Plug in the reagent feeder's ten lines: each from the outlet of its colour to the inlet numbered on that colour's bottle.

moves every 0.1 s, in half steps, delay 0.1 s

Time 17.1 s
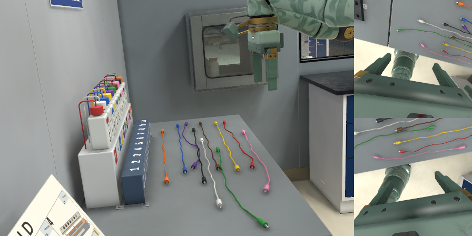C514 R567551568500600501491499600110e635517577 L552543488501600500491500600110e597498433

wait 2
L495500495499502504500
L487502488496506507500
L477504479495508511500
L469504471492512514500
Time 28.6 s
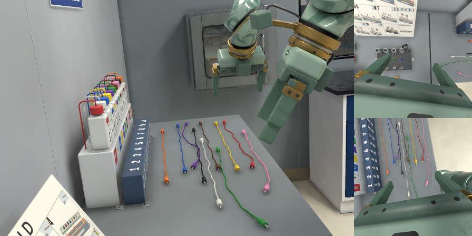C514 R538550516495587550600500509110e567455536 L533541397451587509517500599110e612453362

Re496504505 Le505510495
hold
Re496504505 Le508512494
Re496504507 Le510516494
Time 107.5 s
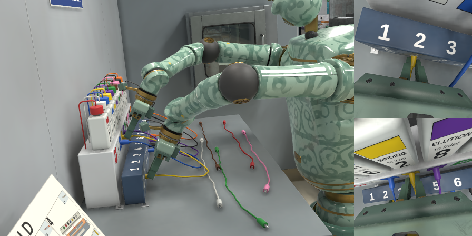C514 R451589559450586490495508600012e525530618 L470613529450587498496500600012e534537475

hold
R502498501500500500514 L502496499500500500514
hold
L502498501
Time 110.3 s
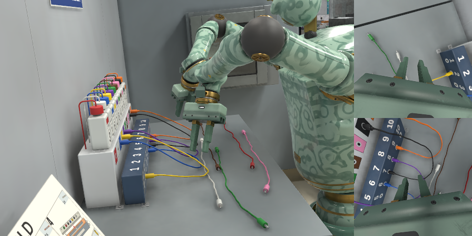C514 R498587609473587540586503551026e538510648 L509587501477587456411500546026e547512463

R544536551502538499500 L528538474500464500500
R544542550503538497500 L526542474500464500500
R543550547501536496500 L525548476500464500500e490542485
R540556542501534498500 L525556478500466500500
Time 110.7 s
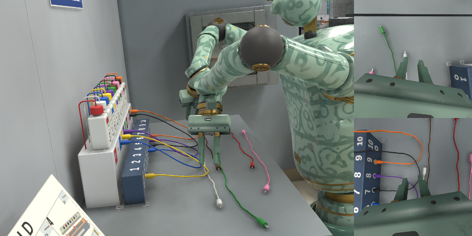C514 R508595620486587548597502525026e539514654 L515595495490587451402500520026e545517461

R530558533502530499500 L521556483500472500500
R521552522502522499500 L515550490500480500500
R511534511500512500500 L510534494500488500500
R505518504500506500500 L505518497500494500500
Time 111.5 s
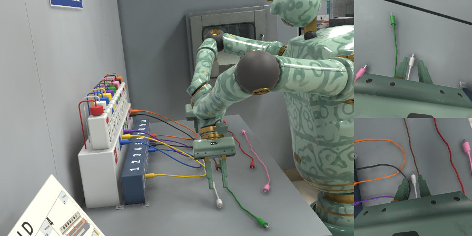C514 R515609628500586550600500501026e537524658 L519609491502587450400500496026e543529459

hold
R506496500498500499492 L500508500500498500500
R513498499 L499520502
R515510500 L499534502499498502500
R513522499 L502540501499498502500
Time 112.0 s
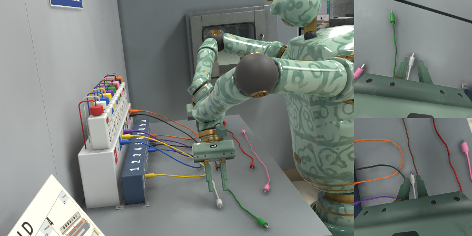C514 R516609628500587550600500501018e538524659 L519612492502587450400500495026e542530459

R506530500 L502536501500498500500
R502532501 L500526500
R498524499 L500516500
R494510498 L502510501
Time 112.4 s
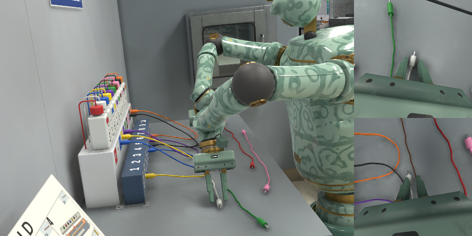C514 R517616628500587550600500501018e536528658 L519620492503586450400500494026e540535461

R492502500 L502506501
R489500501
R490500499 L500502500
R492504500
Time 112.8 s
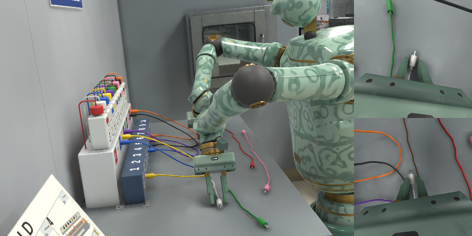C514 R515617628500587550600500501018e535529657 L519621492503586450400500494026e540536461

R496510499
R500516500
R500512500
R500506500
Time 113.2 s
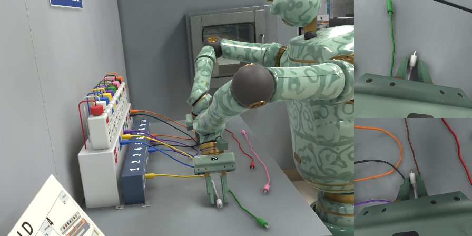C514 R515619628500587550600500501018e535531657 L519621492503586450400500494026e540536461

R500502500
R500504500
hold
hold
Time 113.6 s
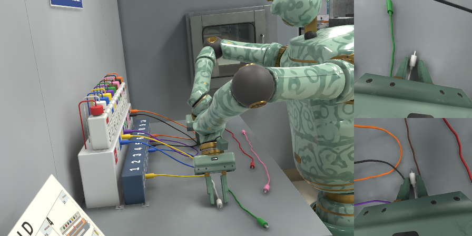C514 R514620628500587550600500501018e534531656 L519621492503586450400500494026e540536461

hold
R500504500499500502482 L500502500500500500474
hold
hold
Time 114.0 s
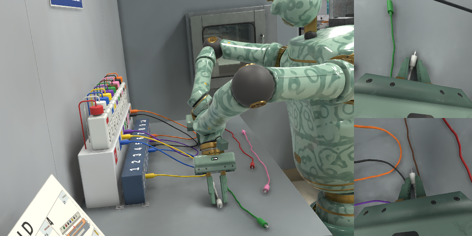C514 R515620628500587550600500501013e534531656 L519621492503586449400500494014e540536461

hold
R500502500 L498500499
R500492500 L498490499
R500476500498498501500 L500474500502502501500
R506446493498492501500e517470515 L508444502501510502500
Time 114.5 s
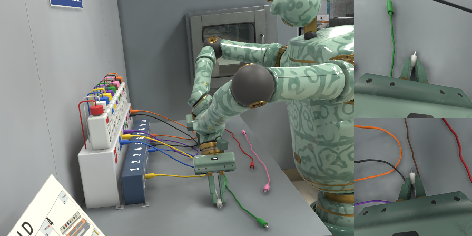C514 R514619628499587550600500501012e535531657 L519620492503586450400500494012e540536461

R514418487497486503500 L517416505499516502500
R524406480494478507500 L529404508499522502500
R533406470492472506500 L539404509500528500500
R534416458492468506500 L542412512500532500500e536442481
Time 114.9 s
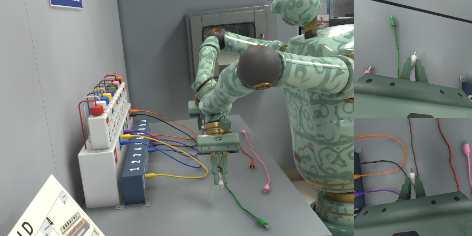C514 R517604625491588546599504511012e540521660 L522604493496587451400498505012e544524458

R533428449492464508500 L539426515500534500500
R527442441492464508500 L531442517502536501500
R517454432490464508500 L522452518501536502500
R512466425490464508500 L513464520501536502500
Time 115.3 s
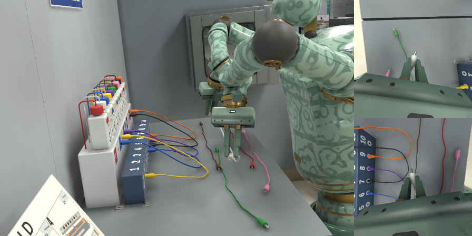C514 R523588614475590536593511536012e545512661 L530588496483587454405497531012e552513455

R512474420489464509500 L503474519502536501500
R509478415489464509500 L494482521502536501500
R502484409490464508500 L488488522501536502500
R492488402490464508500 L479496523501536502500
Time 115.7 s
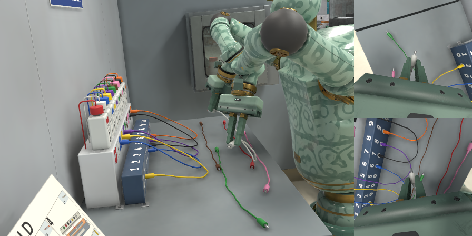C514 R526582598461590521579521558012e543508654 L531582500470587462416496555012e556509454

R482492398489462509500 L470502525501536502500
R469496394489464509500 L465510523501534502500
R457500393489466509500 L462514525501534502500
R446502396489466509500 L458518524501532502500
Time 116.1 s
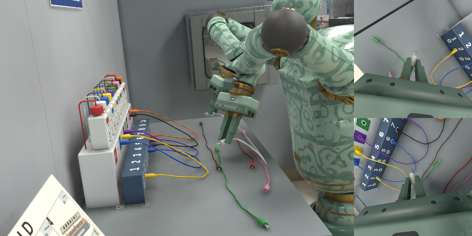C514 R522580577452588504560529575012e537507641 L525583505460587472434494575012e555509453

R436504400490468508500 L454520523501530502500
R430504406490472508500 L453522520501528502500
R425504409490472508500 L451524520503528503500
R421506412492472508500 L445526518504528501500
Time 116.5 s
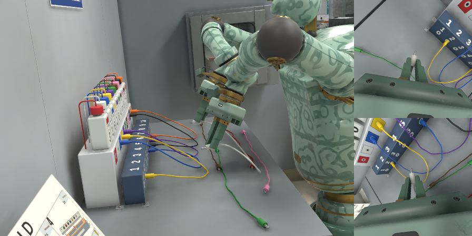C514 R509580555448585487540537584012e532512631 L515587510454587482453493588012e553513453

R417508417492472508500 L439528517502528501500
R413508424490472508500 L434534515501528502500
R408510435490472508500 L430542514501526502500
R399512452492472508500 L427550509501526502500
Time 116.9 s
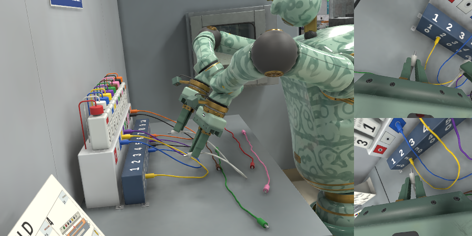C514 R491582538449581471520544588012e527521623 L502594514451587493472491596012e550520453

R394516469492474508500 L424558504501524502500
R400518485492480508500 L430556499501520502500
R413516493494484507500 L436552499501516502500
R433512496496490505500 L451540499501510502500
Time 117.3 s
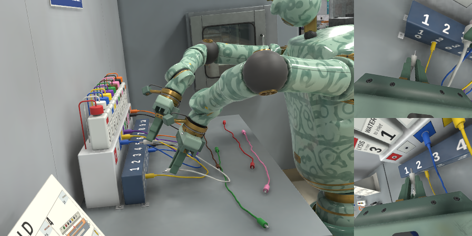C514 R470585530452577458501549587012e524532619 L486606515449586503489491599012e545530455

R453508497 L465526499502504501500
R473504501499498502500 L480514499502502501500
R487502503 L490506499
R496502501
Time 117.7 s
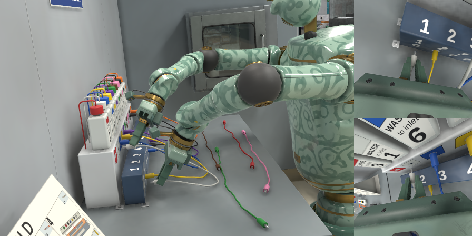C514 R459587529452575454496550586012e524538615 L478613515449586506495490599012e543535457

hold
hold
R494500500501498498500 L490500499500502500500
R485502500501496496500 L482500499
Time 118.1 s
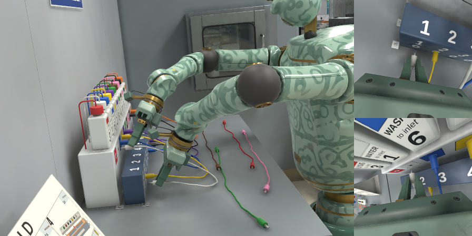C514 R458587529452575454495550586012e524538615 L477613515449586506495489599012e543535457

R484504500 L482500499501502498500
R487502501 L485500500
R489498501 L489498501
R488500499 L489498501
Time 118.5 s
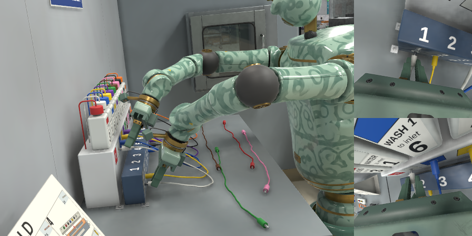C514 R456588529455576453495550587012e524540612 L474613514450586507496489599012e542536458

L491498502
L495498503499500502500
hold
hold
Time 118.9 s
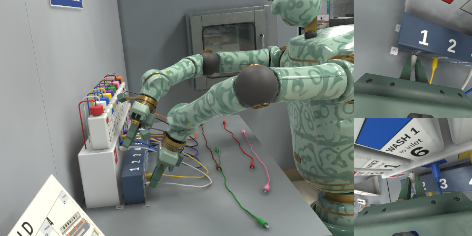C514 R454588529454576454495550587012e524540611 L472613514450586507496490599012e541536459

R496500501 L491498502
R492500500 L485498502
R487500501499500502500 L481500501501502504500
R485502500 L479500500500502506500
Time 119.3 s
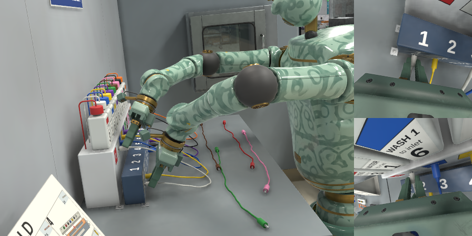C514 R454588529455576453495550587012e524540611 L472613514450587506495490599012e541536459

R485502500 L477500500
R485502500499502504500 L473500501500500506500
hold
R488500499499500502500
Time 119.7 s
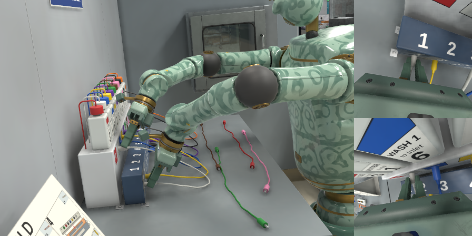C514 R453588529454576453494550586012e524541609 L471613514450586507495490599012e541537460

hold
hold
R492500500 L481500501501502504500
R498500501500500500500 L491498502499502502500
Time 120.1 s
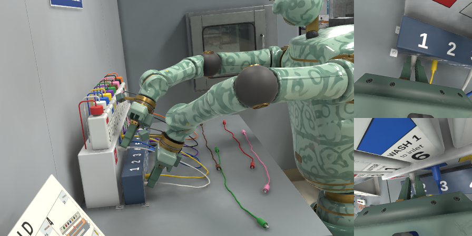C514 R453588529454576454494550587012e524541609 L471613514450586506495490599012e540537460

R500500500 L496498501
R502500501 L499498502499502502500
R502500501499502498500 L499498502
R501500502499500498514 L499498502502502501514
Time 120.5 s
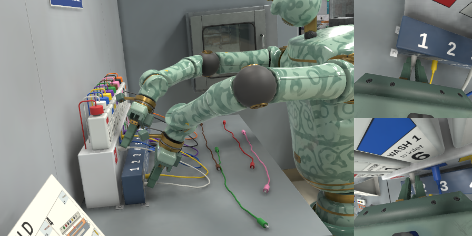C514 R453588529454576453494550587012e524541610 L471613514450586506495490599012e540536459

R501500502500500500500
hold
hold
R502496501 L504498501
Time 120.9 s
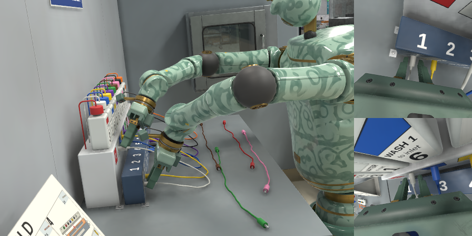C514 R453588529454576453495550586026e524541611 L471613515450586507496489599026e541537459

R507488506 L508486500
R515478514501502498500 L518470497498498499500
R526466526502506499500 L534446491498492499500
R535462532503510497500 L547428488500488500500
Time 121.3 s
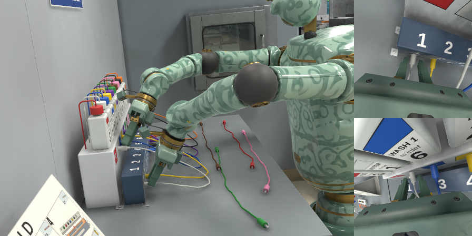C514 R454586531454576454496550586026e524539613 L473610514450586507496490599026e542534458

R537464537505516497500 L555416482500480500500
R537474537505520495500 L558416477499474498500
R541482540506526493500 L557430472499470498500
R546490546508528492500 L557450466499466498500
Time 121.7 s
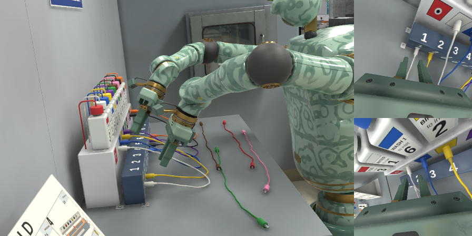C514 R462579538451578461506547588026e525529621 L483594510450586499482490598026e549523453

R549496547510530492500 L556472463499462498500
R549502547510530492500 L552488460499462498500
R549506547508530492500 L548502461499462498500
R551506549509532490500 L548508459497462497500
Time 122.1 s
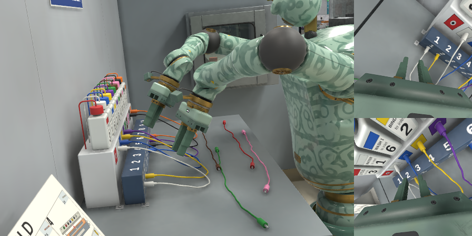C514 R472578548449583477527541587026e528521626 L495586503453587486457491590026e554517449

R553508550511532491500 L546514461497464497500
R553508548510530492500 L546518461499464498500
R554510546508530492500 L544522460499462498500
R553512548509530490500 L544522460499462498500
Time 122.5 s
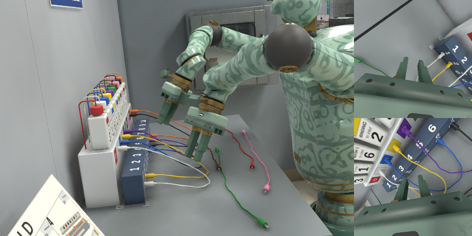C514 R483579558450586494549534581026e530515628 L505589494459587473434493575026e556516447

R551512547510530492500 L544522460499464498500
R551514547510532492500 L544520462499464498500
R554516546508532492500 L545518463499462498500
R552518545509530490500 L543516464499462498500
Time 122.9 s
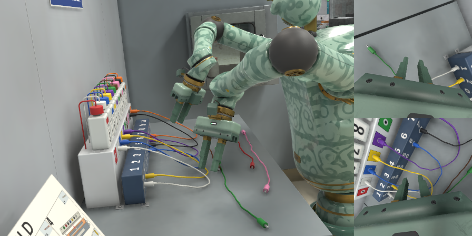C514 R494582568455589510567526569026e532511629 L514594485470588463416494554026e558518445

R550518545511530491500 L543514466499464498500
R550520543510532492500 L543512466499464498500
R551522541508530492500 L543510466499464498500
R549524540508530492500 L540508467499464498500
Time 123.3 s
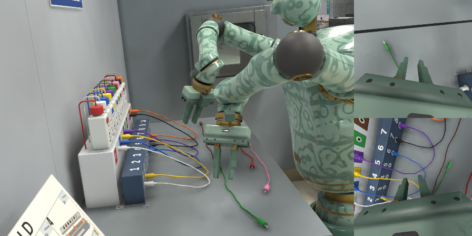C514 R505586577465590525583518553026e533509630 L523597478483588455405496529026e560520442

R549528542508530492500 L540506467499464498500
R547530540510530492500 L540504469499464498500
R548532538510530492500 L539506471499464498500
R546536536508530492500 L537510471499462498500
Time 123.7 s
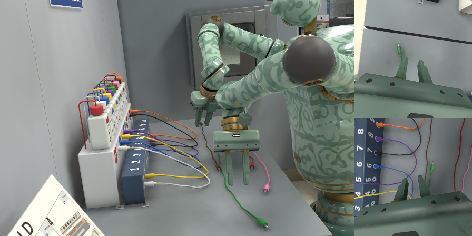C514 R515592586477590537593510535026e532511630 L531599471497587452400498503026e564522438

R544544535508530492500 L537518473499464498500
R541550532508530492500 L534526476499466498500
R534552526508526494500 L528534481499470498500
R526548520505520495500 L520536487499476498500
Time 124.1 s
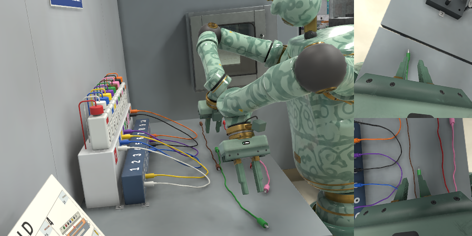C514 R525601593491588547599503513026e529518631 L539603465511587452403499476026e567526434

R514534510503512497500 L512528493498484499500
R507518504 L507516498
R504506501 L502506499500498500500
R502500501500500500500
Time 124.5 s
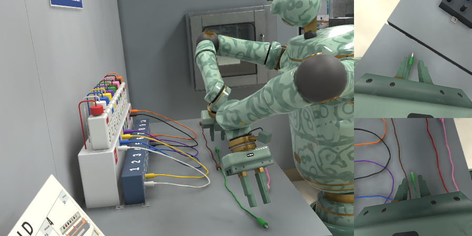C514 R528609596499587550600500503026e527524630 L542609463518586453407500464026e567530433

R500500500
hold
hold
R500498500
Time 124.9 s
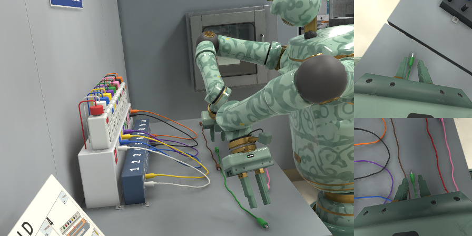C514 R528609596499587550600500503026e527524630 L542609463518586453407500464026e567531433

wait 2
R497506503500500500494 L502512501
R494514507 L502526501500502500500
R494528507 L502538501
R496536505 L502542499502502501500
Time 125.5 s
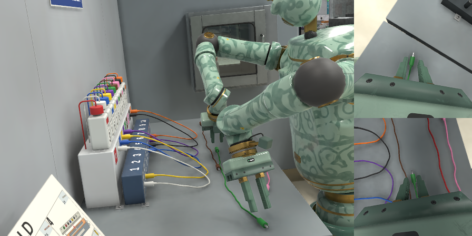C514 R527612597499587550600500503020e527525631 L542613463518586453407500464026e566532433

R499534504 L502536499
R500524500 L502526501
R500514500 L499514502
R502508501 L500508500
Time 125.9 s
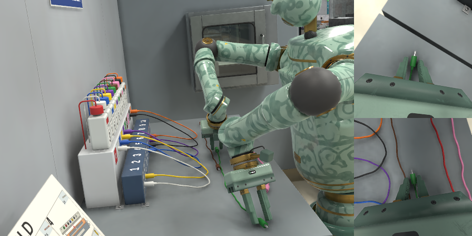C514 R527618597499587550600500503020e526530630 L542620462518587453406500465026e565536434

R504504501
R508500500
R508500500
R506502500
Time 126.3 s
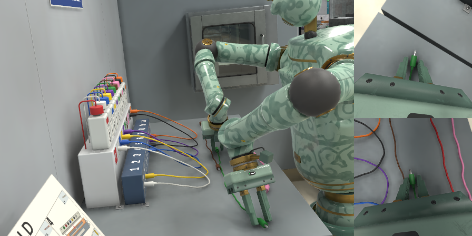C514 R528619598499587550600500503020e526531630 L542621462518587453406500465026e564537434

R504506499500502500500
R502510501
hold
R500502500
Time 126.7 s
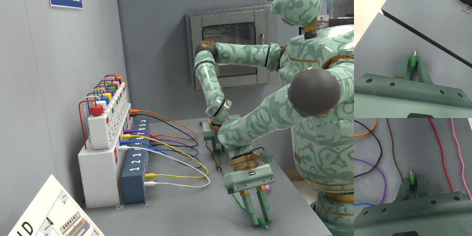C514 R528620598499587550600500502020e525532630 L542621463518587453406500465026e564537434

hold
hold
hold
R500502500499500502480 L500502500500500500474
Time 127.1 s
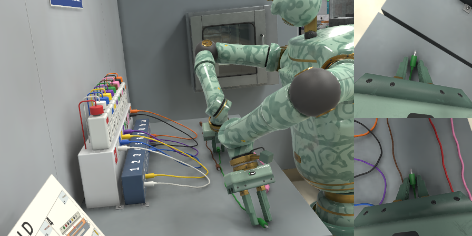C514 R528620598499587550600500502020e525532630 L542621463518587453406500465026e564537434

hold
L500502500
hold
hold
R498492499500498500500 L500492500500502500500
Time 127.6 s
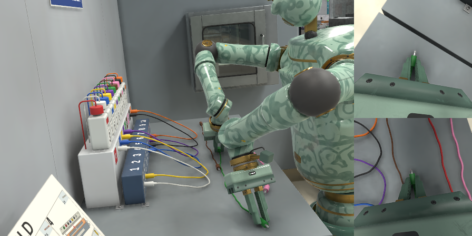C514 R529620598499587550600500502013e525532629 L542621463518587453406500465012e564537434

R496476499500496500500 L498476499500504500500
R496448499499488502500 L496448505500512500500
R496424501499480502500e517444515 L494422515500522500500
R492418500500474500500 L488418522500532500500
